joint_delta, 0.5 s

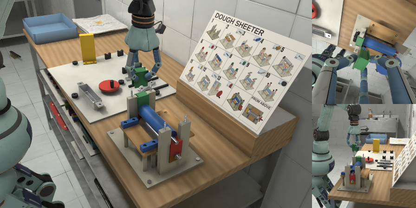R joints 43 20 82 6 76 54, 378 -338 269, -3 5 -100, -15 -99 -4, 30, tips 0 -27 147, 17 10 146, -19 11 146. Torso joints 280. Base. Camera 13 -978 660, 46 69 -56, 84 -54 2

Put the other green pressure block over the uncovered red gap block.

R583697179504619392485t500509497i500496499m505492497
